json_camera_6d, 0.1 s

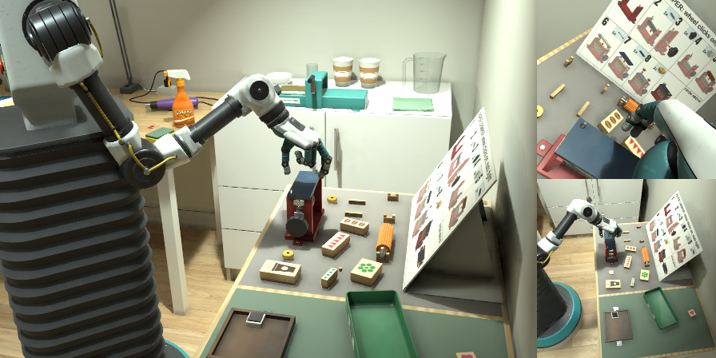R 86 -19 1420, 4 91 42, 97 7 -24, 67, tips 15 6 124, 24 88 125, 7 88 125, -10 40 66, -22 40 60. Base. Camera 728, -4 -91 -42
{"arm": {"position": [0.086, -0.019, 1.420], "rotation": [0.250, -0.412, 0.876, 0.967, 0.069, -0.244], "gripper": 0.067, "thumb": [0.015, 0.006, 0.124], "index": [0.024, 0.088, 0.125], "middle": [0.007, 0.088, 0.125], "ring": [-0.010, 0.040, 0.066], "little": [-0.022, 0.040, 0.060]}, "base": [0.000, 0.000, 0.000]}

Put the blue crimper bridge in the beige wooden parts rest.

{"arm": {"position": [0.086, -0.012, 1.423], "rotation": [0.250, -0.412, 0.876, 0.967, 0.069, -0.244], "gripper": 0.067, "thumb": [0.015, 0.005, 0.124], "index": [0.023, 0.088, 0.125], "middle": [0.007, 0.088, 0.125], "ring": [-0.010, 0.040, 0.065], "little": [-0.021, 0.040, 0.060]}, "base": [0.000, 0.000, 0.000]}
